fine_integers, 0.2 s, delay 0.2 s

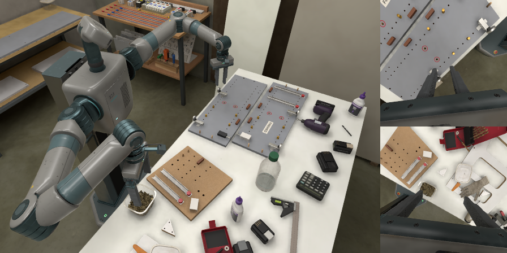R 424 -397 1165, 0 -1 -100, 18 -98 1, 122. L 501 509 984, 1 0 -100, -79 -62 -1, 38. Base. Camera 750 -828 1971, -23 67 -71, 95 30 -2
42448,-39736,116519,31238,2783,-9,12173,50059,50950,98403,-28212,13715,-109,3775,0,0,0

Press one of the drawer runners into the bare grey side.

42450,-39745,116504,31251,2781,-4,12173,48862,39189,98802,-23265,21093,-38,3775,-5,-4,-1
